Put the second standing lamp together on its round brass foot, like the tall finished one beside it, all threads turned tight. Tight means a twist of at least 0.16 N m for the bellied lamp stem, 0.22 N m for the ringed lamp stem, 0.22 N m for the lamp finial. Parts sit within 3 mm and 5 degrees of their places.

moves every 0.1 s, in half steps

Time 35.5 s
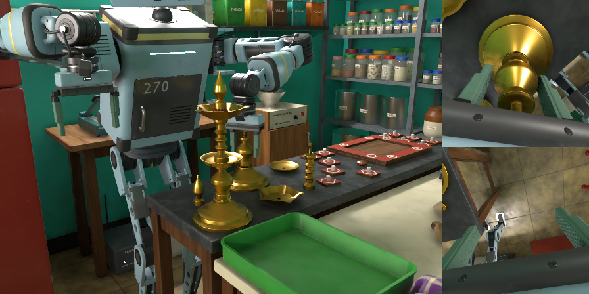C515 R426548469500600500418500443110e357496504 L518587550500600499409500540064e567509605

L501502502502404499500
L501500502500388500500
L501500502500384500500e501500502
L501500502500384500500
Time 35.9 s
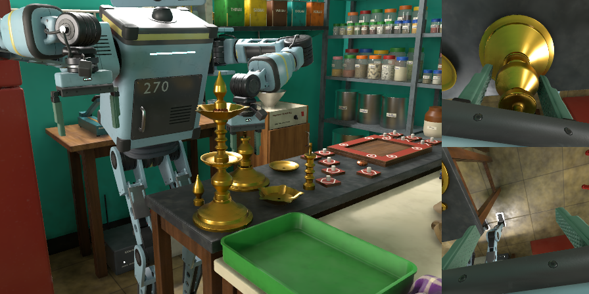C515 R426548469500600500418500443110e357496504 L519587550500600500409500459064e567510605

L500500500500384500500
L500502500500384500500
L500500500499384498500e500502500
L501500502499384498500
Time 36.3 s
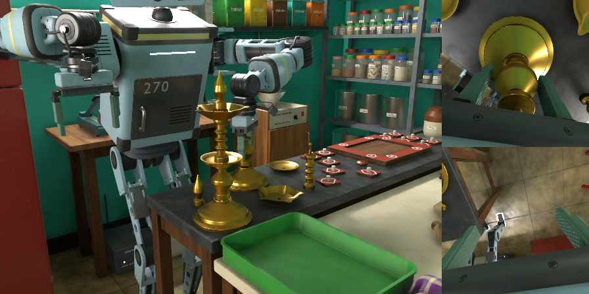C515 R426548469500600500418500443110e357496504 L519587550501600500473500404064e567511606

L500500500500384500500
L500500500500384500500e501504502
L501500502500384500500
L498500501500384500500
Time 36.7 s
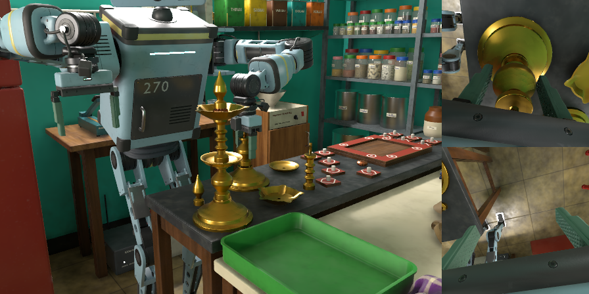C515 R426548469500600500418500443110e357496504 L519587550500600500557500418064e567513606

L498500501500384500500e501504502
L500500500499384498500
L500500500499384498500
L498500501500382500500
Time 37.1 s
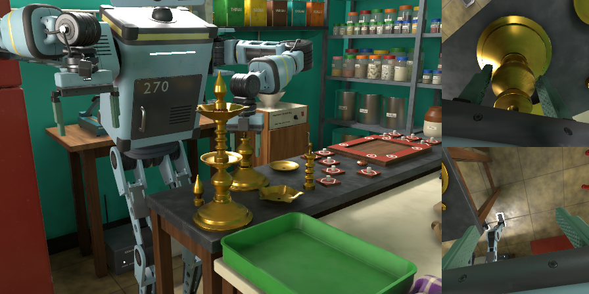C515 R426548469500600500418500443110e357496504 L519587550500600500600500492064e567514606

L500498500500384500500e501502502
L500500500500386500500
L499500498500384500500
L500500500500384500500
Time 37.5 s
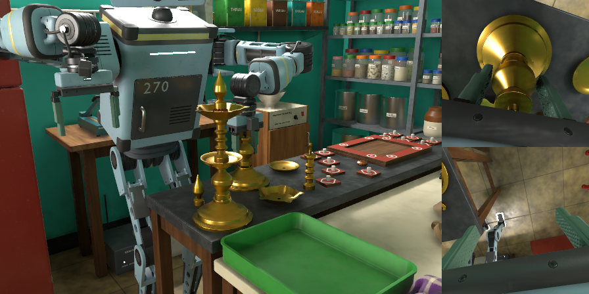C515 R426548469500600500418500443110e357496504 L518587550500600500570500571064e568516607

L500500500499384498500e500504500
L499500498499384498500
L499500498500386500500
L500500500500400500500e500506500
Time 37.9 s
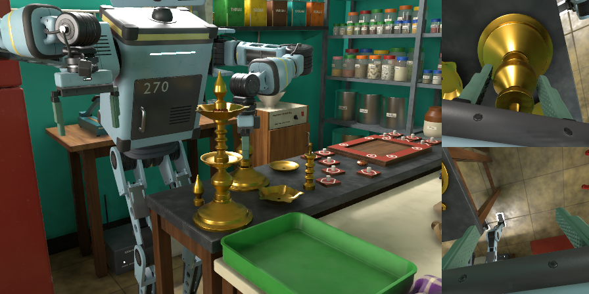C515 R426548469500600500418500443110e357496504 L518587550500600500492500600064e568518607

L500500500500420500500
L500500500500454500500
L500500500500484500500
hold
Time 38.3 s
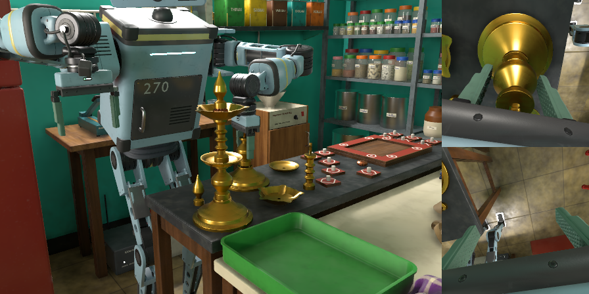C515 R426548469500600500418500443110e357496504 L518587550501600500464500593064e568518607

hold
L500500500500508500460
L499500498500520500460
L499500498500558500460
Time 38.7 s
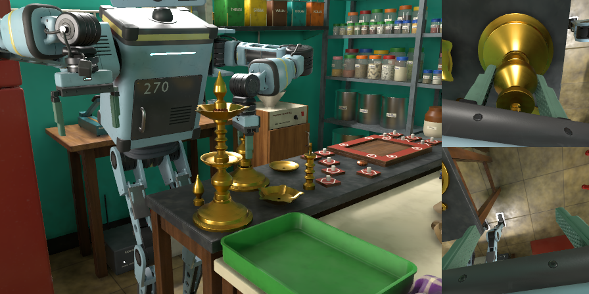C515 R426548469500600500418500443110e357496504 L518587550501600500476501597054e568518607

L500500500501596502490e498488497
L500500500501612502490
L500500500502616499490
L498500501502618499500
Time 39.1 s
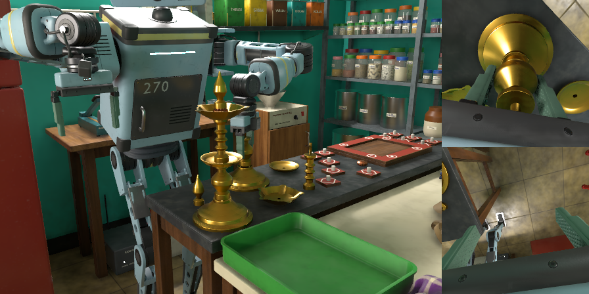C515 R426548469500600500418500443110e357496504 L518587550500600500556500583054e567516607

L498500501502616499500e499490496
L500500503502618499500
L500500503502618499500
L501500502502616499500e499490498
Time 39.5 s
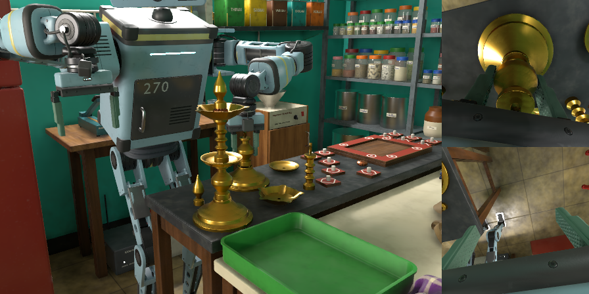C515 R426548469500600500418500443110e357496504 L518587549500600500600500509054e567515606

L502500503502618499500
L502500503500616500500
L502500503500616500500e499490498
L502500503502616499500
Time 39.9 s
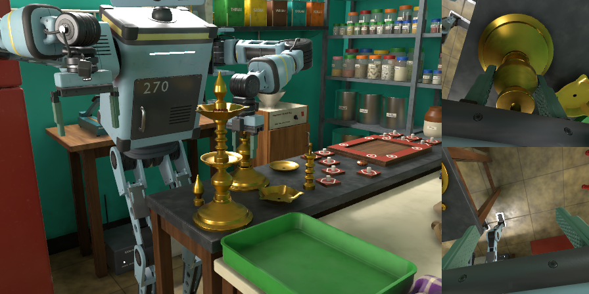C515 R426548469500600500418500443110e357496504 L518587549500600500570500429054e567513606

L504500502502618499500
L504500502500618500500
L504500502500618500500e499492498
L504500502500616500500
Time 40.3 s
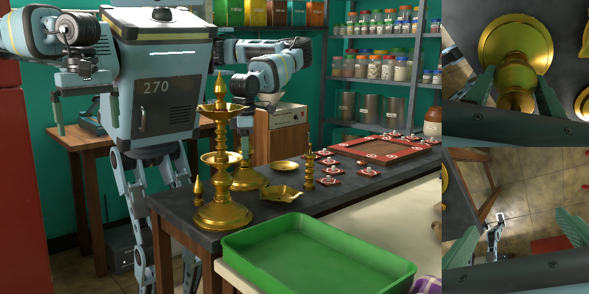C515 R426548469500600500418500443110e357496504 L518587550500600500489500401054e567512606

L506500501500616500500
L504500499500618500500
L504500499500616500500e499490498
L504500499500616500500
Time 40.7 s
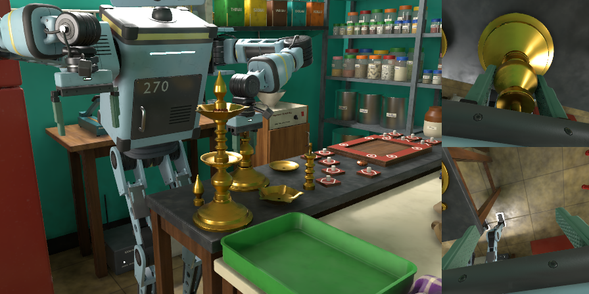C515 R426548469500600500418500443110e357496504 L518587550500600500416500445054e567511605

L504500499500616500500
L503500498500616500500
L503500498498616501500e500492500
L502500499498602501500
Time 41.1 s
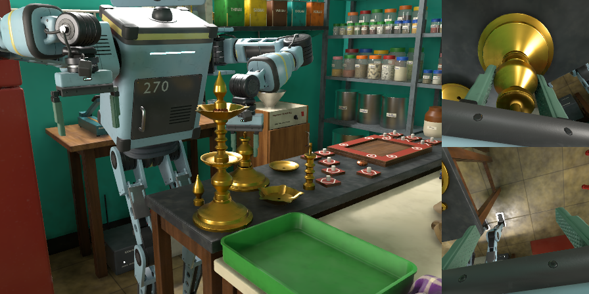C515 R426548469500600500418500443110e357496504 L518588550501600500404501528054e566510605

L502500499500582500500
L502500499500548500500
hold
hold
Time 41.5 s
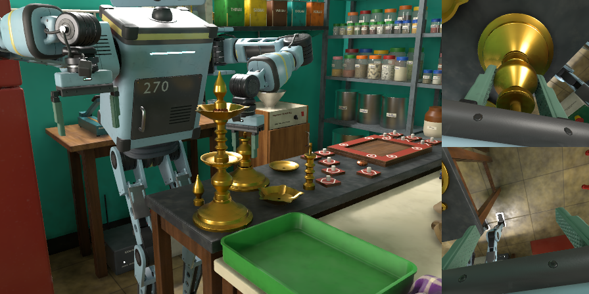C515 R426548469500600500418500443110e357496504 L518588550501600500416501555054e566509605

hold
L502500499500492500510
L502500499500480500500
L500500500500442500500
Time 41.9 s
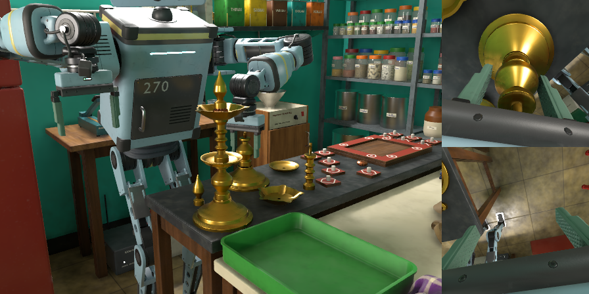C515 R426548469500600500418500443110e357496504 L519587550501600500410501544064e566509605

L498502501500404500500e500502500
L498502501500386500500
L500500500500382500500
L500500500500382500500e501502502
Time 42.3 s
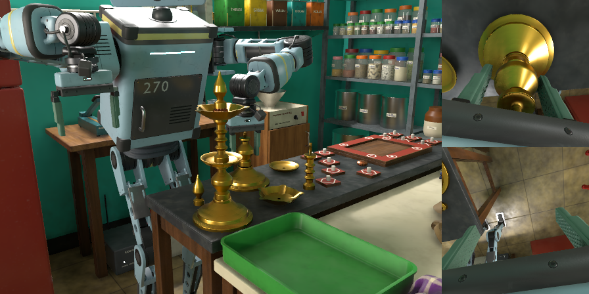C515 R426548469500600500418500443110e357496505 L518588550500600500408500461064e567511605

L500500500500384500500
L500500500500384500500
L500500500500384500500
L500500500499384498500e500502500
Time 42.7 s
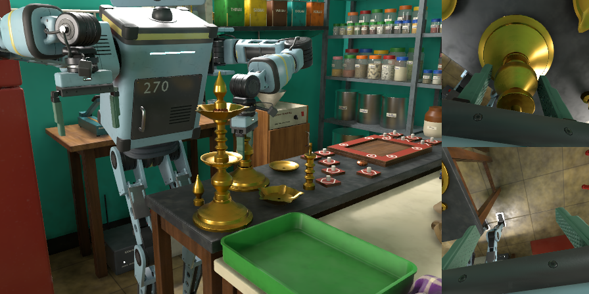C515 R426548469500600500418500443110e357496505 L518588550500600500471500404064e567512606

L500500500499384498500
L500500500500382500500
L500500500500382500500e501504502
L500500500500384500500
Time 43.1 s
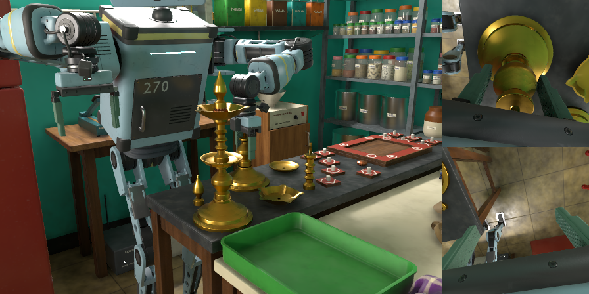C515 R426548469500600500418500443110e357496504 L518588550501600500556500417064e567513606

L499500498500384500500
L500500500500384500500
L500500500499384498500e500502500
L500500500499384498500
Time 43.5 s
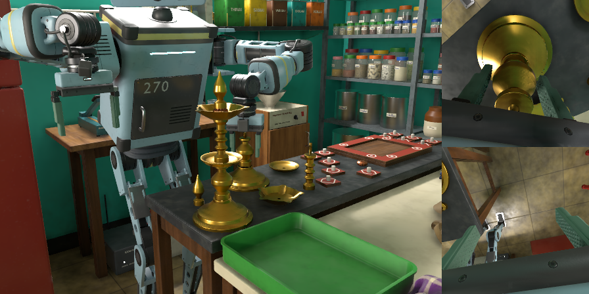C515 R426548469500600500418500443110e357496504 L518588550501600500599499490064e567514606

L500500500500382500500
L500500500500382500500e501506502
L500500500500382500500
L500500500500384500500
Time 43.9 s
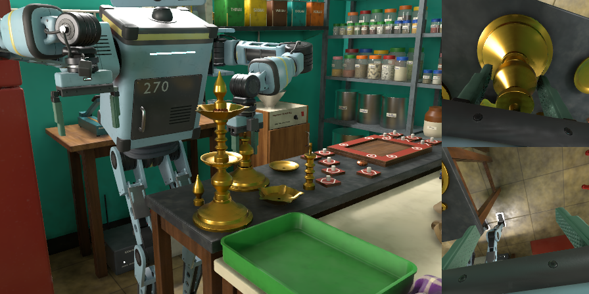C515 R426548469500600500418500443110e357496504 L518588550500600500571500571064e567516606

L500500500500384500500e500506500
L500500500500384500500
L500500500500384500500
L500500500502398499500
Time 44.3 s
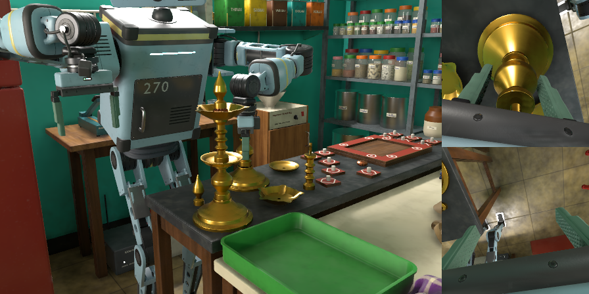C515 R426548469500600500418500443110e357496504 L518588550500600500492500600064e568518607

L500500500502420499500
L499500498500454500500e500498500
L500500500500484500500
hold
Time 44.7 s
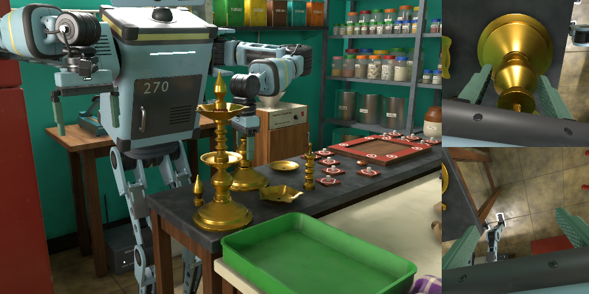C515 R426548469500600500418500443110e357496504 L518588550500600500464500593064e567518607

hold
L500500500500508500460
L500500500500520500460
L500500500500558500460
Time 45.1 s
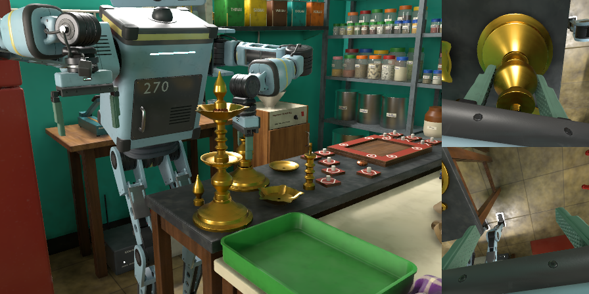C515 R426548469500600500418500443110e357496504 L518588550500600501476500597055e567518607

L500500500500596500490
L500500500500614500490e502488499
L500500500498616501490
L500500500500616500500
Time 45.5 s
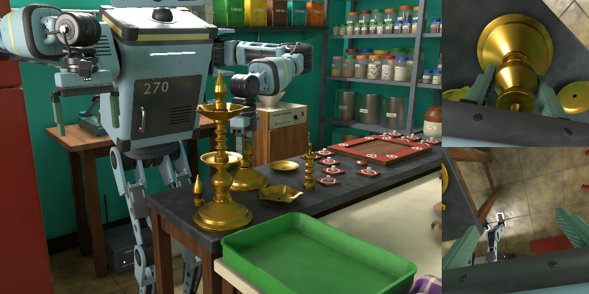C515 R426548469500600500418500443110e357496504 L518588550501600500556499583055e567517606

L501500502500618500500
L500500503501618502500e500488500
L500500503501616502500
L501500502501616502500
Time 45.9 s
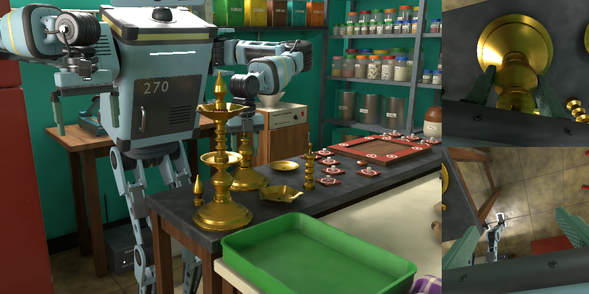C515 R426548469500600500418500443110e357496504 L518588550501600500600499509055e567515606

L501500502501616502500
L501500502501618502500e500490500
L501500502501618502500
L502500503501616502500
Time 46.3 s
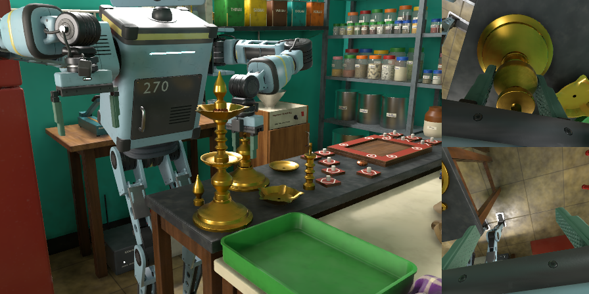C515 R426548469500600500418500443110e357496505 L518588550501600500570499428055e567513605

L502500503501618502500
L502500503501616502500e500490500
L502500503503616500500
L504500502503616500500
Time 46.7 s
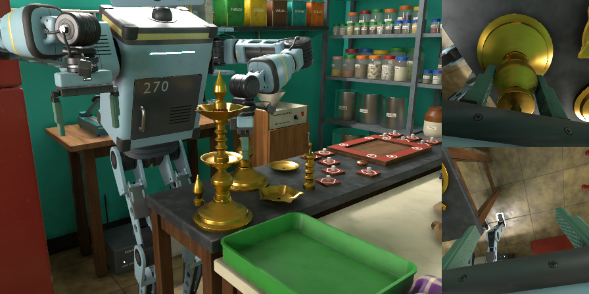C515 R426548469500600500418500443110e357496504 L518588550500600499489499401055e567512606

L503500500503616500500
L503500500502616499500e498492497
L503500500502618499500
L503500500502618499500
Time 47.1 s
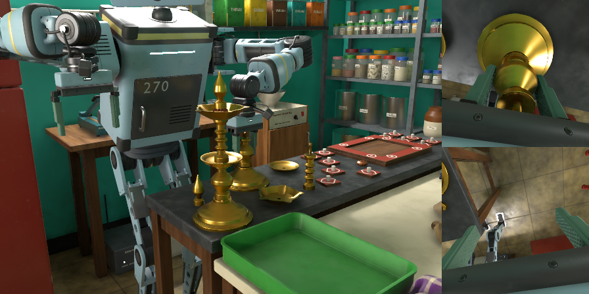C515 R426548469500600500418500443110e357496505 L518588550500600499416499446055e567511606

L503500500502616499500
L503500500502618499500e498490494
L503500500502614499500
L503500500500600497500
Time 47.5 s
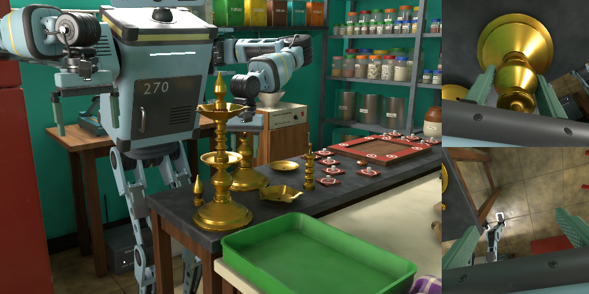C515 R426548469500600500418500443110e357496504 L518588550500600500404500528055e567510605

L503500500499582498500
L500500500499548498500
hold
hold
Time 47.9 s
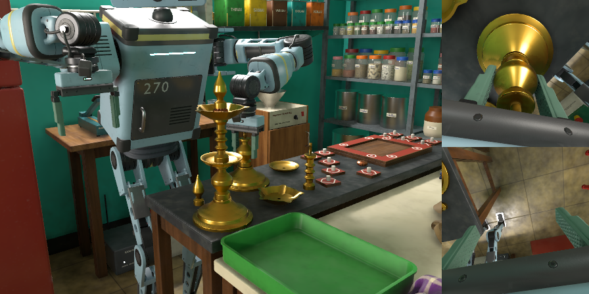C515 R426548469500600500418500443110e357496504 L518588550500600500416500555055e567510605

hold
L500500500499494498510
L500500500499480498509
L500500500502442499500e499496498
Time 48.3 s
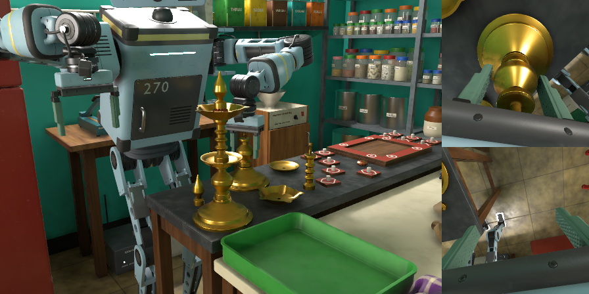C515 R426548469500600500418500443110e357496504 L518588550500600500410500544064e567510605

L500500500502404499500
L502500499499386498500
L500502500499382498500
L501500502500384500500e501500502
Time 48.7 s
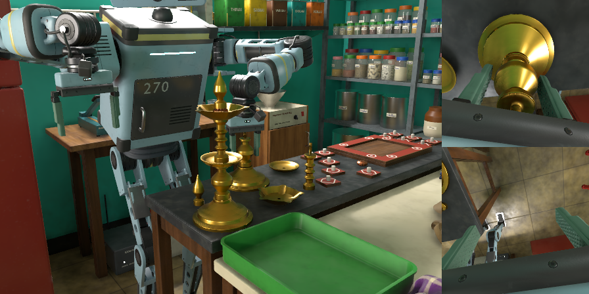C515 R426548469500600500418500443110e357496504 L518588550500600500408501462064e567511605

L500500500500384500500
L500500500500382500500
L500500500500384500500
L500500500499384498500e501502502
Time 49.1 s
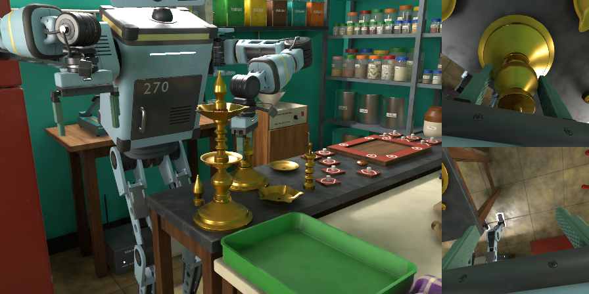C515 R426548469500600500418500443110e357496504 L518588550500600500470500405064e567512605

L500500500499382498500
L500500500500382500500
L500500500500384500500
L500500500500384500500e500502500
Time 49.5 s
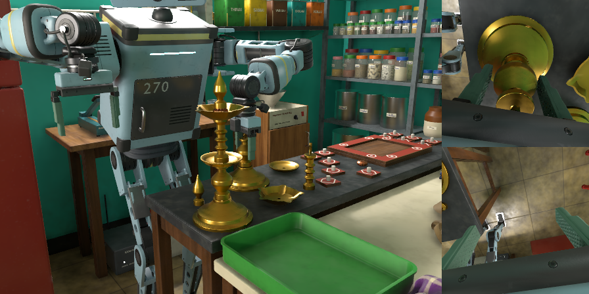C515 R426548469500600500418500443110e357496504 L518588550500600500555500417064e567513606

L500500500500382500500
L500500500500384500500
L500500500500384500500
L500500500499384498500e500502500
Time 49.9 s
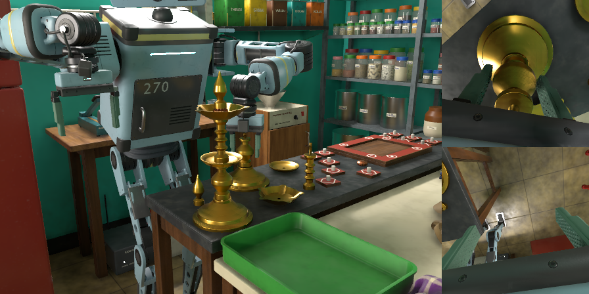C515 R426548469500600500418500443110e357496504 L518588550500600500599500490064e567515606

L500500500499384498500
L499500498500382500500
L500500500500382500500
L500500500500382500500e498504501
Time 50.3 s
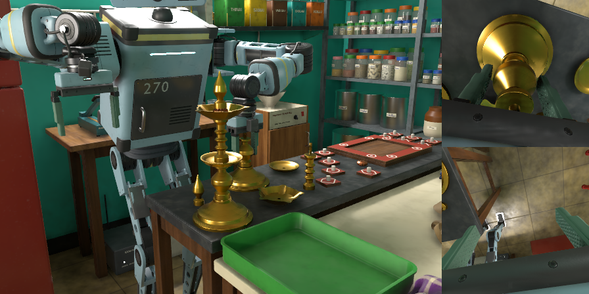C515 R426548469500600500418500443110e357496504 L518588550500600500571500571064e568517607

L500500500500382500500
L500500500500384500500
L500502500500386500500
L500500500500398500500e500504500
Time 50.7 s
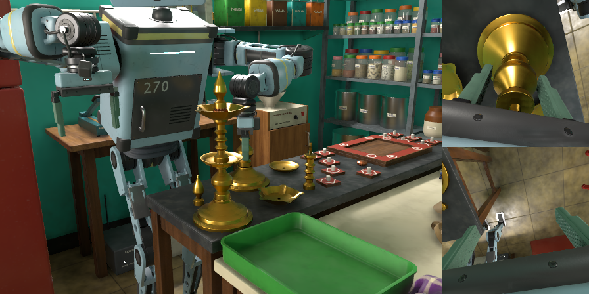C515 R426548469500600500418500443110e357496504 L518588550500600500493500600064e567518607

L500500500500418500500
L500498500500454500500
L500500500500484500500
hold
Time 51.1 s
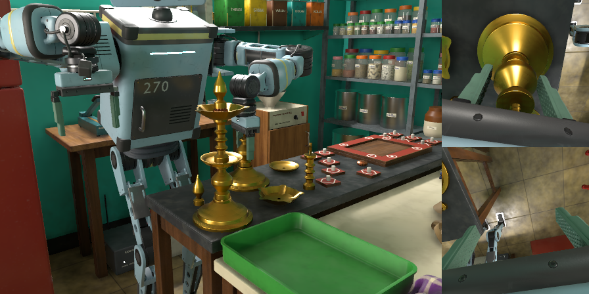C515 R426548469500600500418500443110e357496504 L518588550500600500464500593064e568519607

L500500500
L500500500500502500460
L500500500500506500460
L500500500500518500460
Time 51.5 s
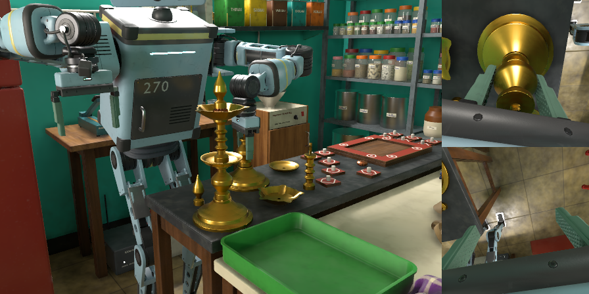C515 R426548469500600500418500443110e357496504 L518588550500600500467500595054e568519607

L500500500500554500490
L500500500500590500490
L500500500502606499490
L500500500502608499500e499486496
